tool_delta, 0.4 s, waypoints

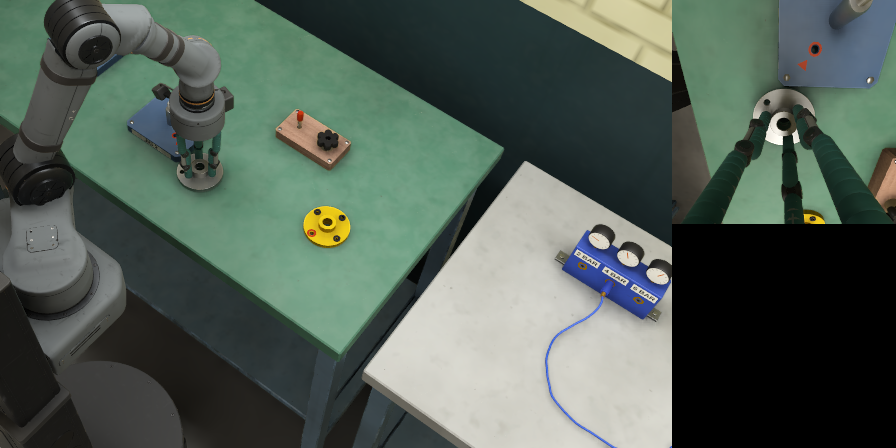R -144 1371 1024, -1 100 0, -15 0 99, 37. Base. Camera 1401, 8 83 55, 100 -9 0

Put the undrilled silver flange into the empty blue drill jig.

R509521440501499459464 B500500500
